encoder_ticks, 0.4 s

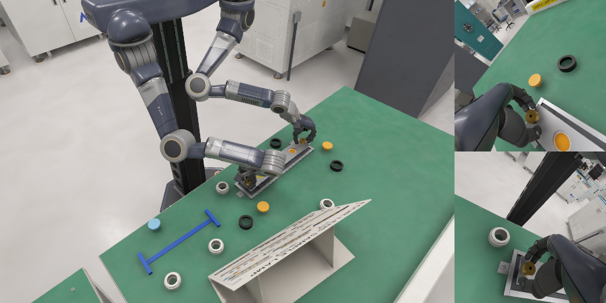R joints 3 45 -45 51 57 -112 -130, 424 -59 48, 0 0 -100, -97 26 0, 32, tips 15 24 124, 24 71 125, 6 70 125, -10 40 66, -21 39 60. L joints 105 -51 -68 100 -67 -47 34, 422 258 47, 0 0 -100, -47 -88 0, 33, tips 15 -23 124, 24 -70 125, 6 -71 125, -10 -40 66, -21 -39 59. Torso joints 658. Base. Camera 891 -544 906, -53 45 -72, 66 75 -3
2082,2558,1536,2631,2701,773,570,32,15,24,124,24,71,125,6,70,125,-10,40,66,-21,39,60,3241,1469,1275,3187,1289,1510,2439,33,15,-23,124,24,-70,125,6,-71,125,-10,-40,66,-21,-39,59,658,0,0,2048

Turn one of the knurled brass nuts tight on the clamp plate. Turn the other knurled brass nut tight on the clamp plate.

2044,2605,1457,2585,2709,746,420,30,15,24,124,24,69,125,6,70,125,-10,40,67,-21,39,60,3255,1591,1104,3110,1225,1268,2760,23,15,-33,123,24,-66,125,6,-67,125,-10,-40,65,-21,-39,58,658,0,0,2048
